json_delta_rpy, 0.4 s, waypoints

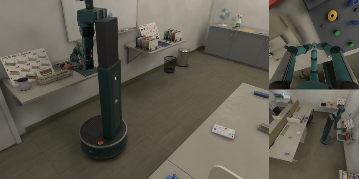R 406 -174 68, 0 -1 -100, -97 -25 1, 11, tips 0 -16 153, 15 9 153, -8 5 150. Base. Camera -908 1329 950, 32 -79 -52, -92 -39 2

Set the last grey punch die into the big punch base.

{"arm": {"position": {"x": 43.3, "y": 64.8, "z": 8.3}, "rotation": {"roll": 0.2, "pitch": -0.3, "yaw": 18.2}, "grip": 0.00, "thumb": {"thumb_x": 0.0, "thumb_y": 5.1, "thumb_z": -2.1}, "index": {"index_x": -6.9, "index_y": -3.9, "index_z": -3.0}, "middle": {"middle_x": 0.0, "middle_y": 0.0, "middle_z": 0.1}}}
